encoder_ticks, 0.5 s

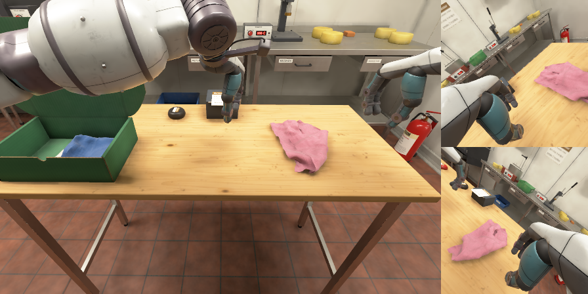R joints 135 75 -86 111 81 -68 26, 729 -396 159, 1 0 -100, 98 20 1, 44, tips 21 26 153, 30 90 154, 6 90 155. L joints 129 31 -81 105 63 -81 60, 782 -27 143, 0 0 -100, -97 24 0, 43, tips 22 -27 153, 30 -90 154, 6 -90 154. Torso joints 290. Base. Head 0 37. Camera 261 0 414, 80 0 -60, 0 -100 0
3588,2906,1071,3308,2971,1275,2349,44,21,26,153,30,90,154,6,90,155,3512,2404,1132,3242,2770,1124,2730,43,22,-27,153,30,-90,154,6,-90,154,290,0,0,2048,2048,2471

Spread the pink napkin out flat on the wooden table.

3588,2906,1071,3308,2971,1276,2348,44,21,26,154,29,90,154,6,90,154,3500,2301,1106,3134,2724,1136,2764,43,22,-27,153,30,-90,154,6,-90,154,291,0,0,2048,2047,2471
